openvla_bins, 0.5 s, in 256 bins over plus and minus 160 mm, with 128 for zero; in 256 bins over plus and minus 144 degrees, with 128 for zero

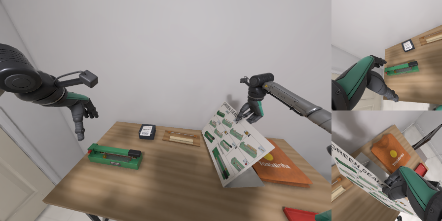R 398 50 597, -49 75 45, 87 39 30, 0, tips 15 38 124, 21 50 126, 2 49 125, -12 49 121, -27 48 109. L -259 47 370, 0 86 51, 20 50 -84, 96, tips 15 12 123, 21 -106 124, 4 -106 125, -12 -107 122, -28 -104 102. Base. Head -12 29. Camera 660, 0 -87 -50

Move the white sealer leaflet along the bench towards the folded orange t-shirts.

137 152 148 128 133 131 0 128 128 128 128 128 128 128 128 128 128 128 128 128 128 128 128 128 128 128 128 128 255 128 128 128 128 128 128 128 128 128 128 128 128 128 128 128 128 128 128 128 128
